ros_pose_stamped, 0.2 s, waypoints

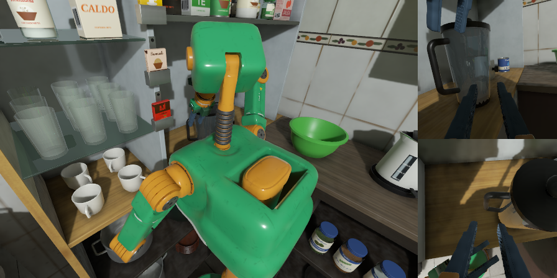R 305 -127 187, 47 -15 -87, -23 -97 5, 33. L 254 -134 79, 40 -91 8, -92 -40 1, 32. Camera -206 322 549, 58 -61 -55, -70 -71 4
right_pose: {position: {x: 0.3049, y: -0.1274, z: 0.1866}, orientation: {x: 0.961, y: -0.107, z: 0.252, w: 0.052}}
right_gripper: {position: 0.0326}
left_pose: {position: {x: 0.2540, y: -0.1344, z: 0.0790}, orientation: {x: 0.568, y: -0.368, z: 0.615, w: 0.404}}
left_gripper: {position: 0.0315}

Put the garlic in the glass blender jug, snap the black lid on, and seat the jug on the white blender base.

right_pose: {position: {x: 0.3234, y: -0.1253, z: 0.1435}, orientation: {x: 0.964, y: -0.091, z: 0.242, w: 0.058}}
left_pose: {position: {x: 0.2532, y: -0.1347, z: 0.0786}, orientation: {x: 0.567, y: -0.372, z: 0.612, w: 0.407}}
